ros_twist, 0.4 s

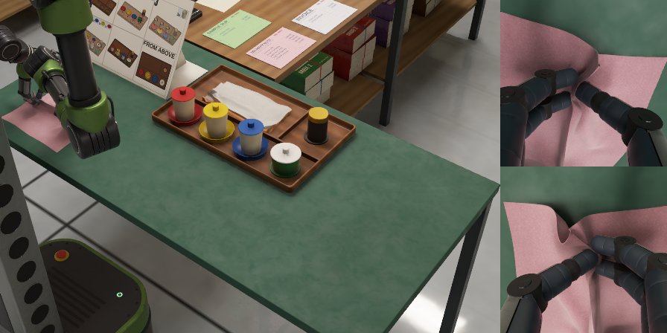R 252 46 816, -1 0 -100, -100 -1 1, 0, tips 0 4 140, 12 15 144, -12 15 144. L 256 209 816, -1 0 -100, 100 8 -1, 0, tips 0 0 143, 12 -14 146, -12 -16 144. Base. Camera -777 -1380 2168, 58 45 -67, 61 -79 -1

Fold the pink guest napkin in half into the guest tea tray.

right_twist: {linear: {x: 0.003, y: 0.003, z: 0.041}, angular: {x: 0.00, y: 0.00, z: 0.00}}
right_gripper: {position: 0.000}
right_thumb: {thumb_x: 0.000, thumb_y: 0.000, thumb_z: 0.000}
right_index: {index_x: 0.000, index_y: 0.000, index_z: 0.000}
right_middle: {middle_x: 0.000, middle_y: 0.000, middle_z: 0.000}
left_twist: {linear: {x: -0.001, y: -0.002, z: 0.042}, angular: {x: 0.00, y: 0.00, z: 0.00}}
left_gripper: {position: 0.000}
left_thumb: {thumb_x: 0.000, thumb_y: 0.000, thumb_z: 0.000}
left_index: {index_x: 0.000, index_y: 0.000, index_z: 0.000}
left_middle: {middle_x: 0.000, middle_y: 0.000, middle_z: 0.000}
cmd_vel: {linear: {x: 0.000, y: 0.000}, angular: {z: 0.000}}
